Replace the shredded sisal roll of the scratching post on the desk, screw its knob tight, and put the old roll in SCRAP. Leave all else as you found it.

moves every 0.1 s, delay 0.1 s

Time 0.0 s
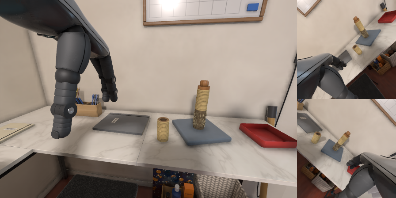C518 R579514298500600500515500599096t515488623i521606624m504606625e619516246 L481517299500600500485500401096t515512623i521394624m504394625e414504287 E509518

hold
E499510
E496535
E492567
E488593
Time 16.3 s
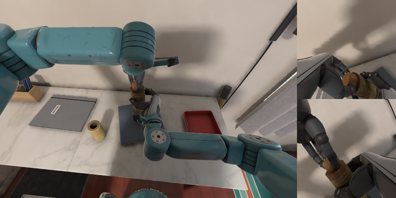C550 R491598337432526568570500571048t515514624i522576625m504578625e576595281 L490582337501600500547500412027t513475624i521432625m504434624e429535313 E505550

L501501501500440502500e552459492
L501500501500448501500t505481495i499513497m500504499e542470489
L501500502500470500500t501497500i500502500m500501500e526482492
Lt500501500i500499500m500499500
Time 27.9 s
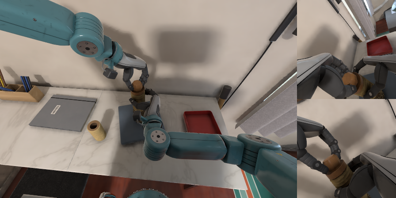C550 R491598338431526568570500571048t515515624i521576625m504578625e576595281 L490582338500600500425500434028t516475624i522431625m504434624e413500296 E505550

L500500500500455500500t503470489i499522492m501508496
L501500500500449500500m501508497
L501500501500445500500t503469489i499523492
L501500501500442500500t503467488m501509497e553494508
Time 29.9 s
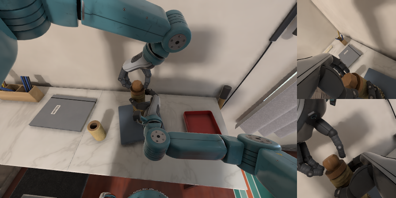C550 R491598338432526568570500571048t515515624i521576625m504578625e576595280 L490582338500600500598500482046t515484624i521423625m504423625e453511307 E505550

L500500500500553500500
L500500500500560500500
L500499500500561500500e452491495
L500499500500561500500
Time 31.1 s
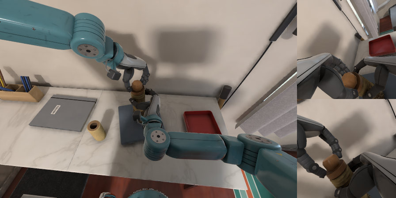C550 R491598338432526568570500571047t515515624i521576625m504578625e576595280 L490582337499600500421500439046t515484624i521423625m504423626e407511299 E505550

L500500501499537500500e488552511
L499501500500542500500e501554515
L499501500500547500500
L500501500500552500500
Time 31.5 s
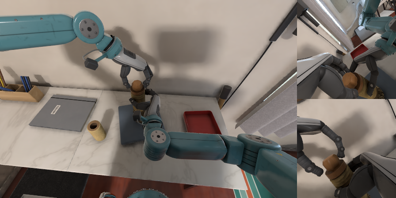C550 R491598338432526568570500571047t515515624i521576625m504578625e576595280 L490582337500600500400500492046t515484624i521423625m504423626e403529303 E505550

L501500500500557500500
L501500500500560500500
L501500500501561501500t500498500m500501500e559502517
L501500500501562501500t500497500i500501500
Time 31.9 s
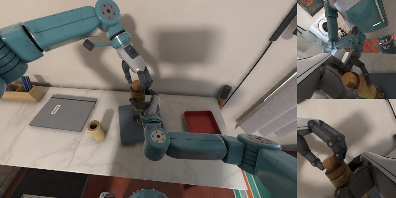C550 R491598338432526568570500571047t515515624i521576625m504578625e576595280 L490582338501600499427501568046t515484624i521423625m504423626e419539311 E505550

L501500500501562501500t501490499i500505500m500503499e564493507
L501500499501553501500t500497500i500502500m500503500e553486502
L500499500501541502500t500494500i500507500m500508500e539482498
L500499501501526502500t499502500i500510500m500512500
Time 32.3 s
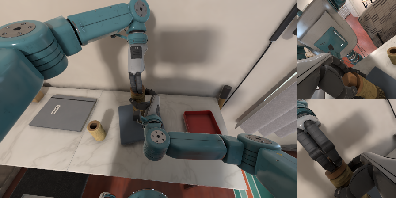C550 R491598338432526568570500571047t515515624i521576625m504578625e576595280 L490582337502600499500501600038t516479624i521426625m504426625e443537314 E505550

Lt499499500i500507500m500506500e512492498
L500500500502488502500t500488498i499504499m500500499
L499500501502463502500t502472492i499512495m500502497
L499500501501447501500t505461485i499521492m500508496e452498500
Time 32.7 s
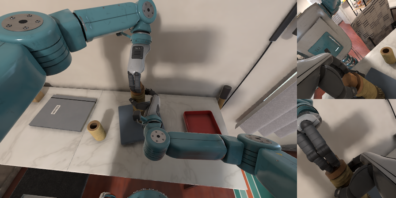C550 R491598338432526568570500571047t515515624i521576625m504578625e576595281 L490582337500600500501500600031t514478624i521431625m504432625e447533314 E505550

L499499500500442500500m500509496
L500499499500441500500t506463485i499525491m501512496e439494490
L500499499500441500500
L500499499500441500500e446484480
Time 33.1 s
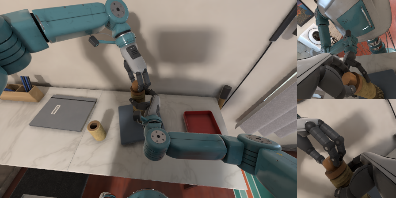C550 R491598338431526568570500571047t515515624i521576625m504578625e576595280 L490582338500600500426500567028t514475624i522431625m504432624e425532312 E505550

L500499500501441500500m500512496
L500499500500446500500
L500499499500454499500e482467481
L500499500501459499500t507465486i497524492m500510497
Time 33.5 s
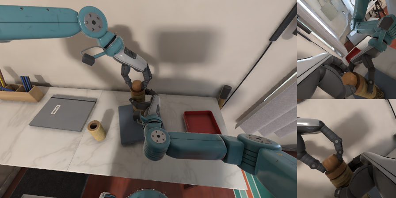C550 R491598338432526568570500571047t515515624i521576625m504578625e576595280 L490582338499600499400499493028t514475624i523431625m504433624e407524304 E505550

L500499500501463499500e510452484
L500499500500468500500t506466487i498523492
L500499500500471500500t504467487i500523492m501508497
L501499499500471500500t502472490i500520494m501506498e520474492
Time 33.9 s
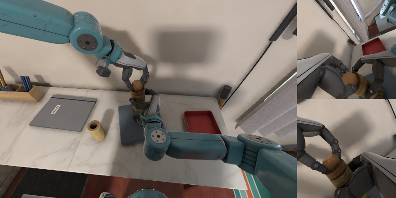C550 R491598338432526568570500571047t515515624i521576625m504578625e576595280 L490582338500600500416500445028t518475624i521431625m503434624e410505297 E505550

L501500499499467500500t501475492i499518495m501505498e508497502
L501499500500461500500t501477493i498516495m500504498e504511510
L501499500500457500500t503472491i499519494m500507498
L501499501500451500500t503470489i499522493
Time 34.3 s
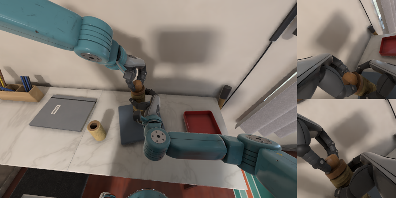C550 R491598338432526568570500571047t515515624i521576625m504578625e576595280 L490582337500600500454500411028t516475624i521430625m504433624e415501297 E505550

L501499501500445500500t503466487i499524492m501509497
L501499501501442500500
L501499501501441500500i499523492m501507497e546515516
L500499501500440500500i500522492
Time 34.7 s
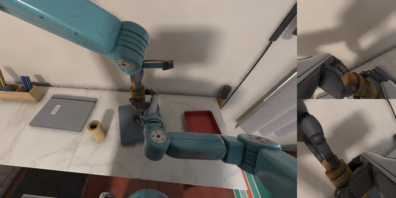C550 R491598338432526568570500571047t515515624i520576625m504578625e576595281 L490582337500600500530500405028t516476624i520431625m504434624e431500301 E505550

L500500501499440500500
L500500501499441501500t504468488i499520493m501506498
L500499501500444501500t504474492i499516495m500505498e535514503
L499499501500462501500t502490498i499506498m500502499
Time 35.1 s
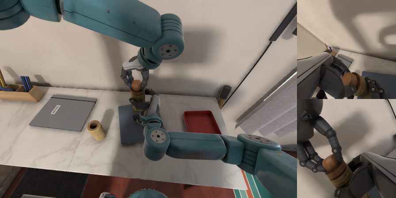C550 R491598338432526568570500571047t515515624i520576625m504578625e576595281 L490582337500600500592500461028t514476624i521432625m504433624e448507306 E505550

L499500501500484500500t501501500i501500500m500501500
L499500501499496500500t501501500i500499500m500499500
Lt502501500i500498500m500498500
Lt502500500i500497500m500498500
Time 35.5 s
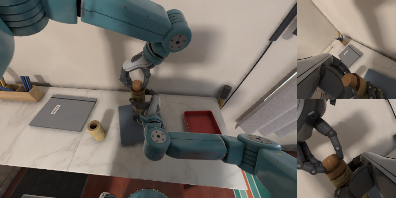C550 R491598338432526568570500571047t515515624i520576625m504578625e576595281 L490582338500600501599500484033t513479624i522431625m504432625e454510306 E505550

Lt502504500i500495500m500495500
Lt501507499i500492500m500492500
L500500499i500495500
Lt500502500
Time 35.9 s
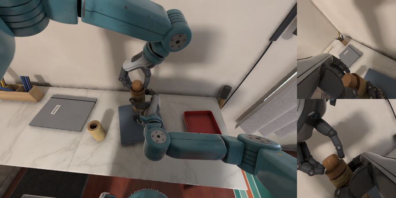C550 R491598337432526568570500571047t515515624i520576625m504578625e576595280 L490582338500600500599500484044t515484624i522424625m504426625e454510306 E505550

L500500498m500498501
Lt500498501
Li499500500
Lt500499500
hold
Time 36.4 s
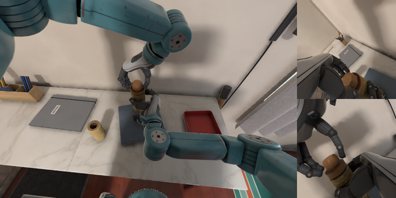C550 R491598337432526568570500571047t515515624i520576625m504578625e576595280 L490582337500600500599500484046t515484625i521423625m504423626e454510306 E505550

L500500500500511500500
L500500500500535500500e483488497
L500500500500553500500
L500499499500560500500e457491498
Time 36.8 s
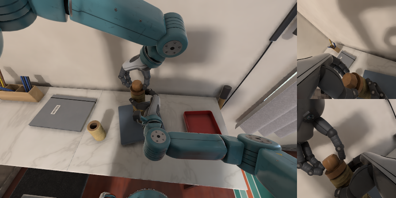C550 R491598338431526568570500571047t515515624i520576625m504578625e576595280 L490582337500600500588500452046t515484624i521423625m504423626e451508305 E505550

L500500500500561499500
L500499500500561499500
L500499500500560500500
L500500500500560500500e443511490
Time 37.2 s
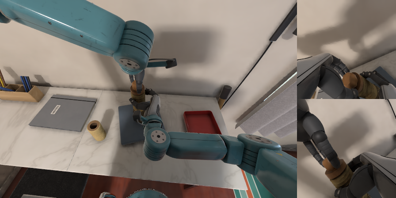C550 R491598338432526568570500571047t515515624i520576625m504578625e576595280 L490582337500600500517500402046t515484624i521423625m504423626e430506304 E505550

L500501500499557500500
L499500500500549499500
L499500501499543499500e471512492
L500500501499539499500
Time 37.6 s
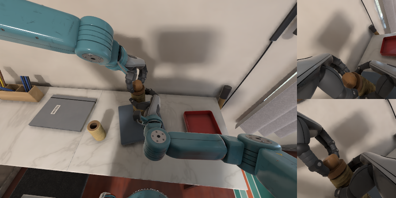C550 R491598337432526568570500571047t515515624i520576625m504578625e576595280 L490582337499600500442500418046t515484624i521423625m504423626e410511300 E505550

L500500501500538499500
L500500501500537500500e487532505
L500500501500538500500e494545511
L500501501500542500500e502551514
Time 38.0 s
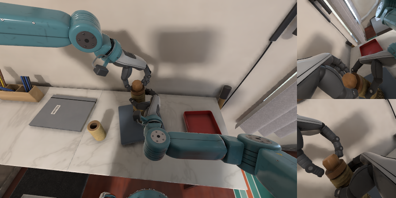C550 R491598338432526568570500571047t515515624i520576625m504578625e576595280 L491582337500600500408500461046t515484624i521423625m504423626e403519300 E505550

L499501501500547500500
L499501500500552500500
L501500499500557500500
L501500500500560500500
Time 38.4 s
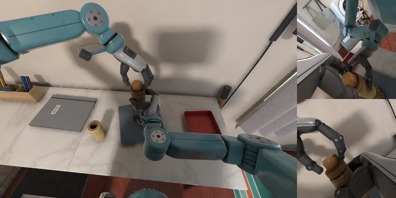C550 R491598338432526568570500571047t515515624i520576625m504578625e576595280 L490582337500600500405500530046t515484624i521423625m504423626e408536306 E505550

L501500500500562501500m501501500e560502517
L501500500501562501500t500499500
L501500500501561501500t501490499i500505500m500504499e563492507
L501500500501553501500t500497500i500502501m500503500e553485501
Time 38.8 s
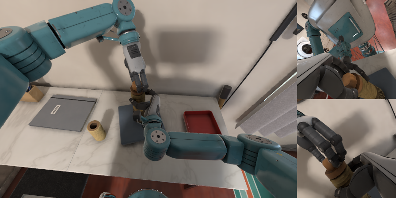C550 R491598337432526568570500571047t515515624i520576625m504578625e576595280 L490582337502600499464501593045t515483624i521423625m504423626e431539313 E505550

L500499500501541502500t500493500i500506500m500508500e538481497
L500499500502526502500t499502500i500510500m500512500
L500500500502512502500t500494499i500504499m500501499e510491498
L500500500501489501500t500484496i500507498m500501498
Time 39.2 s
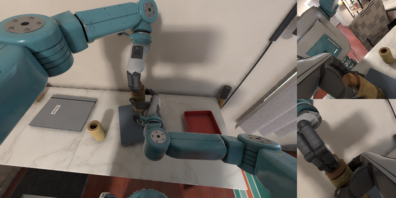C550 R491598338432526568570500571047t515515624i520576625m504578625e576595280 L491582337501600499515501599033t516480624i521431625m504433625e448534314 E505550

L500500501501463501500t502471491i500513495m500502497
Rt504540488i500475494 L499499500501447501500t502471491i500515495m500505498e452498500
L500499499500442501500t503470490i499518494m500507498
L500499500500441500500t504468488i499520493m500508497e440493490
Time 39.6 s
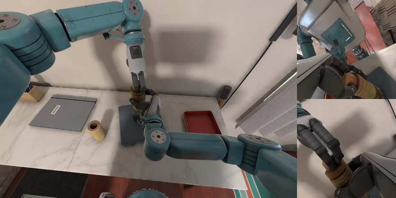C550 R491598337431526568570500571047t515515624i521576625m505578625e576595280 L490582337499600500461499592029t514475623i522432624m504431624e437533314 E505550

L500499500500441499500t505466487i498521493m500509497
L500499500501441499500t505470489i498519494m501508497e447486481
L500499501501442500500t505467487i498521493m501509497
Re501499500 L500499501500446499500i499522492e469472479
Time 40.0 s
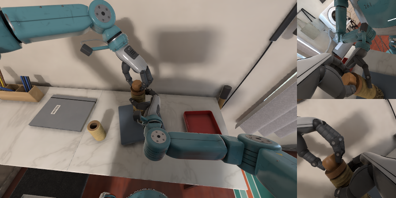C550 R491598337432526568570500571047t515515624i521576625m505578625e576595280 L490582337499600500405499530028t515474623i521431624m504431624e414529308 E505550

L500499501500453499500
L500499501501459500500
L500499501501463500500e510454485
L499499501500467499500e520451485
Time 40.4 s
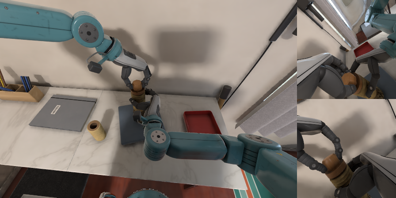C550 R491598338431526568570500571047t515515624i521576625m505578625e576595281 L491582337499600500406500465028t516474623i521431624m504431624e406516300 E505550

L499499501500470500500e523459487
L499499501500471501500e516478494
L499500501500466501500e506499503
L499500501500459500500e505512511
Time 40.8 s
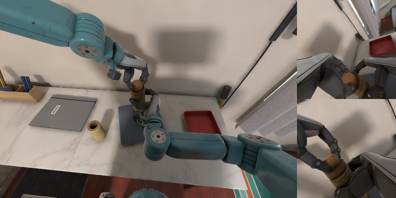C550 R491598338431526568570500571047t515515624i521576625m505578625e576595281 L490582337500600500431499428028t516474623i521431624m504431624e413500295 E505550

L499499501500454500500
L499499501500448500500
L499499501500444500500e550491508
L498499501501442501500
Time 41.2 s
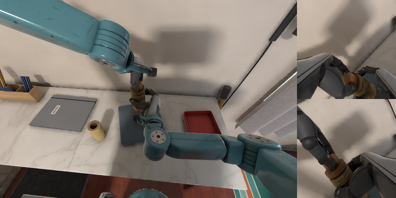C550 R491598338431526568570500571047t515515624i521576625m505578625e576595281 L491582337500600499493499400028t517474623i521431624m504432624e421502300 E505550

L498499501501441501500e546515515
L498499500500441500500
L498500500499441500500
L499500500499441501500
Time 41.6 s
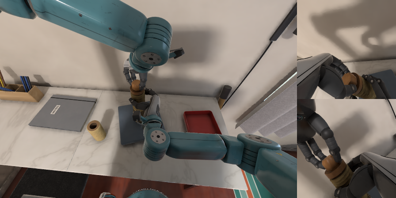C550 R491598337431526568570500571047t515515624i521576625m505578625e576595280 L491581337501600500571500430028t517474624i521432624m504432624e440505304 E505550

L499500499500447501500t502476492i499515495m500506497e533513503
L499499499500467500500t500493498i500505499m500502499
Lt500501500i500499500m500499500
L499500499499498500500t500501500i500499500m500499500
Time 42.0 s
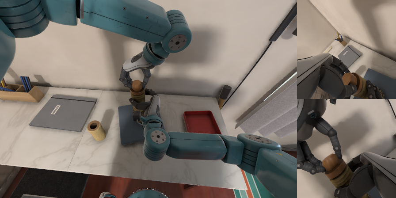C550 R491598338431526568570500571047t515515624i521576625m505578625e576595280 L491582338500600501599500483029t517476624i522431624m504432624e453510306 E505550

Lt500501500i500498500m500498500
Lt500501500i500497500m500497500
L500500499t500507500i500493501m500493501
Lt499507500i500492501
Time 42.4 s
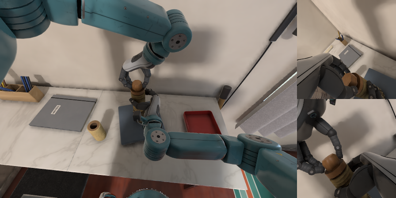C550 R491598338431526568570500571047t515515624i521576625m505578625e576595281 L490582337500600500599500484035t517479624i522428625m504429624e454511306 E505550

Lt498506500i500495500
L500500500500511500500t498501500i500499500m500498501
L500500500500533500500
L500500500500551500500
